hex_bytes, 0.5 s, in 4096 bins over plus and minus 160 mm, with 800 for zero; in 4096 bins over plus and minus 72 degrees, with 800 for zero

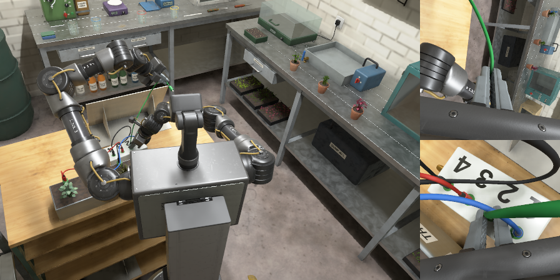R -307 1177 1149, -57 82 11, 19 0 98, 12. L -136 803 1181, 51 72 47, 66 -68 32, 4. Base. Camera 1257, 5 69 72, 100 -7 0

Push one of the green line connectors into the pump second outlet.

7CE7FF860800800800FFF7FC801803800800800FFB800800800
